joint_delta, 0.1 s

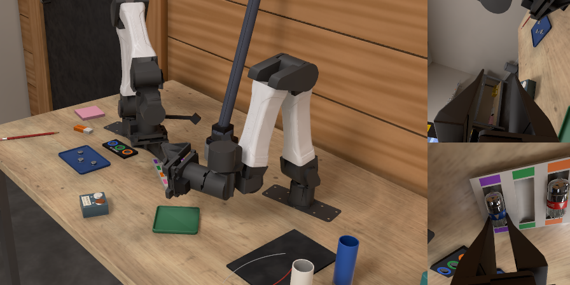R joints 56 -8 134 54 90 91, 143 -94 875, 0 0 -100, 56 83 0, 21. L joints 13 12 153 -76 21 101, 303 64 1003, 13 -99 1, -17 -3 -98, 42. Camera 1210 895 1645, -71 -54 -45, -62 78 3

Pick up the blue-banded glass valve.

R497495474531500495499 L511502496502510500500
